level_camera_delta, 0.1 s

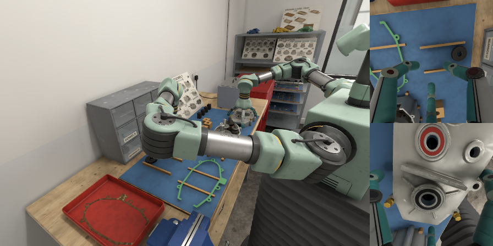R 335 531 995, 1 100 2, 71 0 -71, 142, tips 0 -99 136, 86 49 135, -85 49 136. L -92 433 615, -12 99 -7, -99 -11 12, 56, tips 0 36 147, 31 -18 147, -31 -18 146. Base. Camera 567, -3 47 88, 100 6 0

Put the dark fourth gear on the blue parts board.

R500500500500500500500i500500500m500500500 L552488545499540495501t500499500i500500500m500500500 B500500500
